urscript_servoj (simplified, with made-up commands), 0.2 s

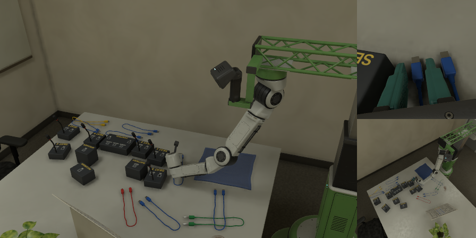R joints -48 30 70 48 -100 -56 -77, 858 -86 18, 30 -80 -53, -94 -35 0, 28. Torso joints 527. Base. Camera 149 1478 1314, 34 -79 -51, -92 -38 -3
servoj([-0.8325, 0.5154, 1.2261, 0.8439, -1.7380, -0.9771, -1.3438])
rq_move(179)
set_torso([0.527])
set_base([0.000, 0.000, 0.0000])

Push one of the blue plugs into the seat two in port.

servoj([-0.8345, 0.5196, 1.2384, 0.8428, -1.7486, -0.9723, -1.3424])
rq_move(255)
set_base([0.000, 0.000, 0.0001])
